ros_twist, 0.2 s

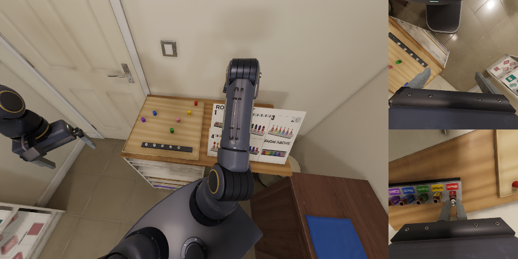R 440 -612 105, 0 0 -100, 81 59 0, 13. L 413 166 324, 0 0 -100, 0 100 0, 110. Base. Head -35 55. Camera 32 -43 739, 47 -33 -82, -58 -82 0

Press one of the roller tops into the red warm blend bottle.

right_twist: {linear: {x: 0.000, y: -0.002, z: -0.033}, angular: {x: 0.00, y: 0.00, z: 0.00}}
right_gripper: {position: 0.000}
left_twist: {linear: {x: 0.000, y: 0.000, z: 0.000}, angular: {x: 0.00, y: 0.00, z: 0.00}}
left_gripper: {position: 0.110}
cmd_vel: {linear: {x: 0.000, y: 0.000}, angular: {z: 0.00}}
head: {pan: 0.00, tilt: 0.00}
